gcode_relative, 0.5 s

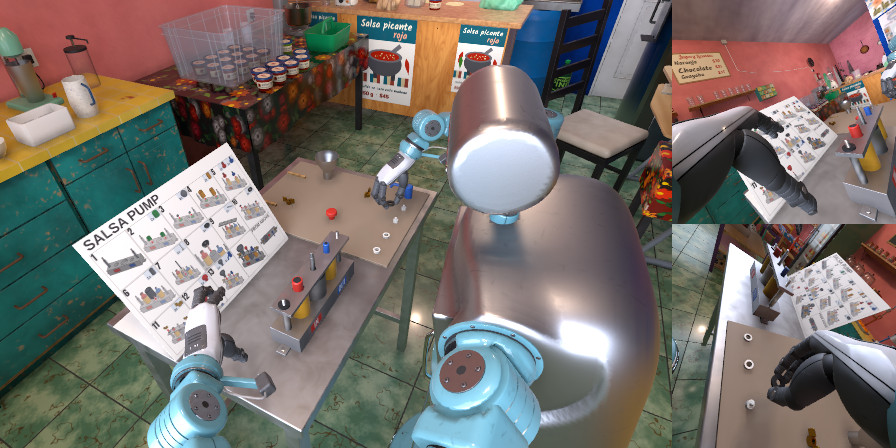R 352 -350 86, 0 0 -100, 71 70 0, 18, tips 15 28 124, 21 61 125, 4 60 125. L 487 193 176, 15 -62 -77, -64 53 -56, 96, tips 15 12 123, 21 -106 124, 4 -106 125. Base. Camera 153 509 730, 30 -71 -63, -93 -36 -3

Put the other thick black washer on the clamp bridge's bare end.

T1 G91 G1 X57.8 Y85.6 Z49.0 A0.2 B0.4 C-16.2 S2.8
